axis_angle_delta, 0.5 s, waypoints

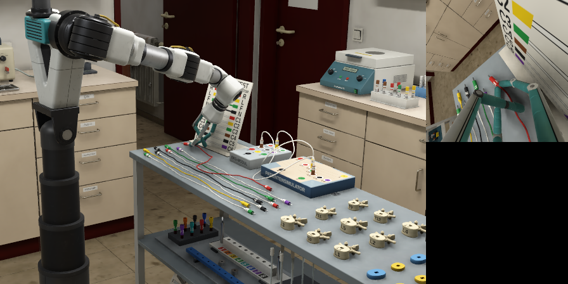R 638 171 22, -21 56 -80, 28 -75 -60, 35, tips 0 53 154, 9 7 198, -6 5 197. Base. Camera -837 -1829 763, 60 75 -28, 79 -62 2

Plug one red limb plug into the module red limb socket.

position: 2.2 -6.9 8.5; rotation: -0.78 -0.48 0.40 23.0; gripper: 3.1; thumb: 0.0 0.0 0.0; index: -1.4 -0.4 -0.5; middle: 1.1 -0.3 -0.5
base: 0.0 0.0 0.0
